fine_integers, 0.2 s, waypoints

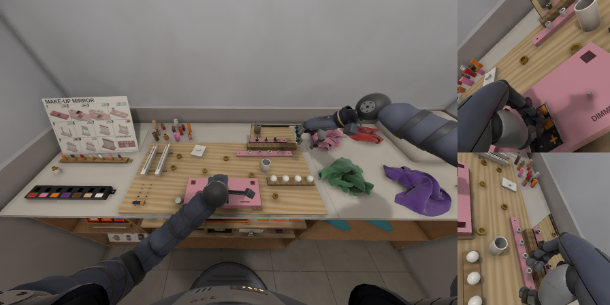R 559 -306 1033, 0 0 -100, 64 77 0, 31, tips 16 23 125, 24 69 126, 6 70 125, -10 40 66, -21 39 60. L 431 24 867, 1 2 -100, -100 1 -1, 0, tips 15 -40 124, 24 -50 125, 6 -53 126, -10 -40 64, -21 -39 58. Base. Head 0 48. Camera 127 0 1455, 67 0 -74, 0 -100 0
55861,-30602,103288,10720,29500,25,3097,1558,2349,12471,2408,6940,12583,644,6952,12522,-958,4031,6564,-2129,3889,5955,43063,2441,86748,-21937,22254,128,0,1462,-4030,12418,2358,-5045,12539,638,-5342,12576,-1006,-4049,6407,-2099,-3917,5785,0,0,0,9,8373

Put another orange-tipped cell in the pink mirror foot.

55988,-30595,103270,10723,29513,17,3101,1551,2272,12472,2410,6932,12585,641,6958,12519,-963,4031,6505,-2104,3938,5909,42964,2533,87536,-21932,22292,261,840,1562,-3230,12418,2458,-6045,12639,638,-6142,12576,-1006,-4049,6507,-2065,-3916,5817,-2,0,-1,11,8371
